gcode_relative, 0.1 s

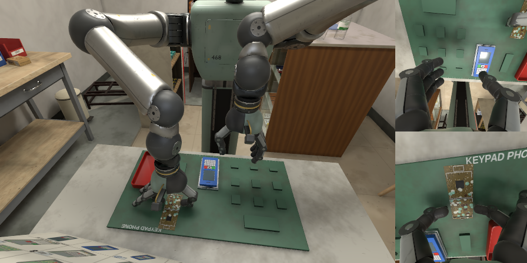R 582 -175 15, 0 1 -100, -9 -100 -1, 44, tips 0 -32 129, 23 103 129, 0 30 130, -23 100 132. L 487 8 139, 0 0 -100, -7 -100 0, 69, tips 0 45 145, 23 -42 147, 0 -42 147, -23 -42 147. Base. Camera 917 -84 543, -79 -4 -62, -5 100 0

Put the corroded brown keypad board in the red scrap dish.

T1 G91 G1 X0.0 Y-0.8 Z-2.1 A0.0 B0.0 C0.0 S44.7
T2 G91 G1 X0.0 Y0.0 Z0.0 A0.0 B0.0 C0.0 S69.9
